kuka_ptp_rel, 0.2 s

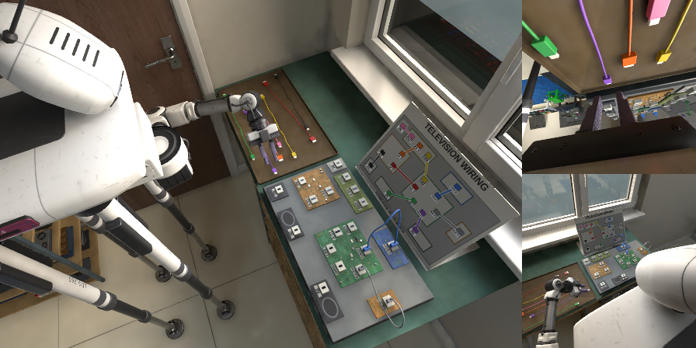R joints -99 69 91 126 -111 -81 63, 557 64 61, 1 -68 -73, 100 1 0, 26. Torso joints 594. Base. Camera 377 -591 1006, 11 54 -83, 93 -36 -11

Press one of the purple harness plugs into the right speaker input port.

PTP_REL {A1 0.36, A2 -1.61, A3 2.78, A4 -1.50, A5 1.38, A6 0.74, A7 2.52}
